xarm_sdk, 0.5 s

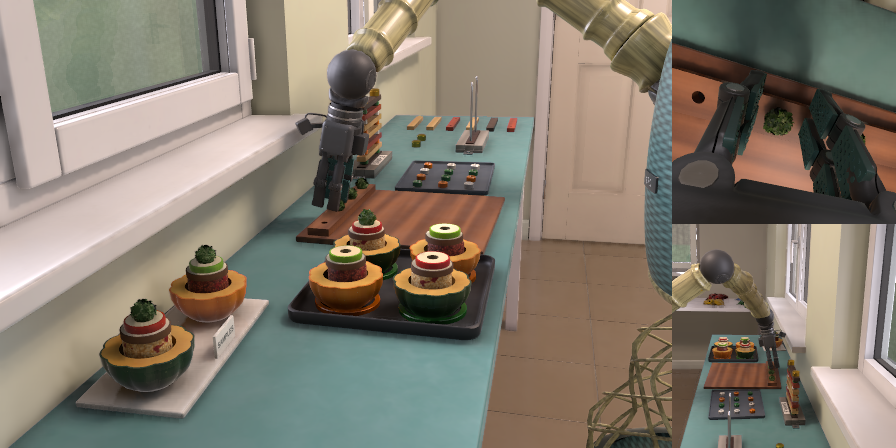R 747 -98 54, 20 -4 -98, -20 -98 0, 44. Camera 571 1182 431, 12 -94 -32, -99 -12 -4
arm.set_servo_cartesian([746.9, -97.7, 53.9, -180.0, -11.9, -11.3])
arm.set_gripper_position(331)

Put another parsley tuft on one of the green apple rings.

arm.set_servo_cartesian([746.8, -97.0, 51.6, -180.0, -12.0, -11.2])
arm.set_gripper_position(202)
